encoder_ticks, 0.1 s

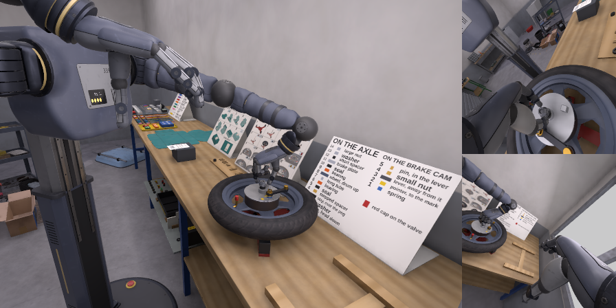R joints 86 79 -62 126 91 -59 15, 470 -242 459, 21 15 -97, 79 55 26, 96, tips 15 -11 124, 21 103 125, 4 105 126, -13 105 122, -28 103 103. L joints 76 11 -93 31 105 -111 -152, 562 188 160, -5 0 -100, 99 10 -4, 12, tips 16 -28 124, 17 -67 126, 6 -43 68, -10 -42 59, -22 -41 54. Torso joints 808. Base. Camera 694 -568 523, -29 89 -34, 95 32 2
3028,2951,1339,3483,3084,1375,2223,96,15,-11,124,21,103,125,4,105,126,-13,105,122,-28,103,103,2915,2179,989,2405,3247,785,314,12,16,-28,124,17,-67,126,6,-43,68,-10,-42,59,-22,-41,54,808,0,0,2048

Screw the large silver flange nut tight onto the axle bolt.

3028,2950,1339,3483,3084,1375,2223,96,15,-11,123,21,105,125,4,105,126,-13,106,122,-27,103,103,2910,2200,1009,2426,3262,801,369,12,16,-28,124,15,-67,125,6,-43,72,-10,-41,64,-22,-40,57,808,0,0,2048
